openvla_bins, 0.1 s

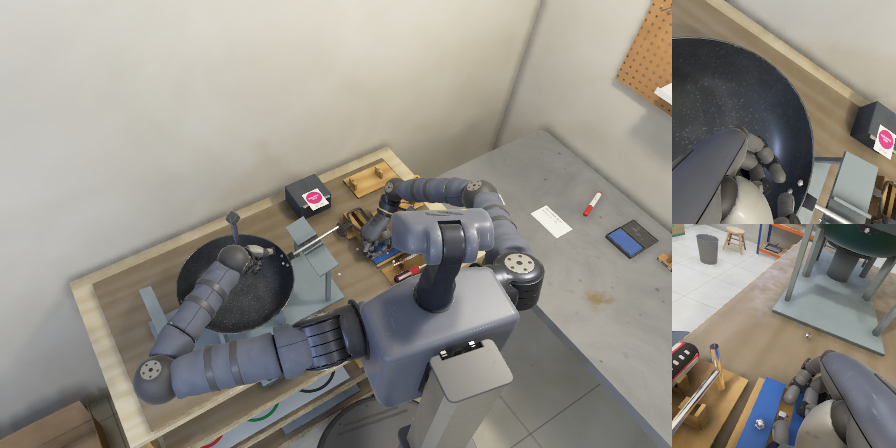R 136 99 1785, 17 82 55, -86 40 -33, 8, tips 18 30 107, 18 64 107, 6 44 74, -10 40 66, -22 39 60. L -181 76 1494, 68 -4 73, 72 -14 -67, 4, tips 18 -33 106, 18 -61 107, 7 -43 74, -10 -40 66, -21 -39 60. Base. Camera 1478, 2 -62 -78

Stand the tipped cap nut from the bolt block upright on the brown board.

128 128 128 136 124 131 24 128 128 128 128 128 128 128 128 128 128 128 128 128 128 128 128 128 128 128 128 128 10 128 128 128 128 128 128 128 128 128 128 128 128 128 128 128 128 128 128
